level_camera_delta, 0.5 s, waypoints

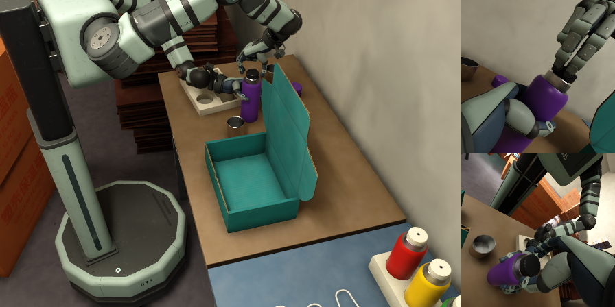R 74 743 1108, 1 100 1, -94 1 33, 50, tips 13 8 104, 20 71 105, 5 71 105, -8 34 55. L 82 828 1095, 54 8 -84, -84 1 -54, 42, tips 13 -12 104, 18 -67 104, 4 -67 104, -10 -68 102. Base. Camera 1673, 1 71 71, 100 -1 0

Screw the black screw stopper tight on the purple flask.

R498500500499392500480t500512500i500489500m500490500r500500499 L499500500500500500485t503462488i500522496m499512496r501508499 B500500500
